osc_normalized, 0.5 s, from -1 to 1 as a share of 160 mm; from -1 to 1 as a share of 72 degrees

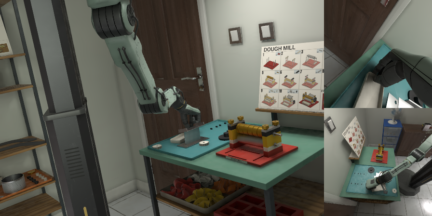R 427 619 787, 1 1 -100, 83 55 2, 0, tips 19 46 148, 31 63 150, 8 65 149, -13 49 69. Base. Camera -1 -1158 1300, 16 97 -20, 97 -19 -16

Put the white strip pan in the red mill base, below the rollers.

[0.083, 0.086, 0.005, -0.004, -0.001, 0.140, 1.00, -0.009, -0.044, 0.014, 0.009, 0.023, 0.006, 0.002, 0.017, 0.005, 0.000, 0.004, -0.001, 0.000, 0.000, 0.000]
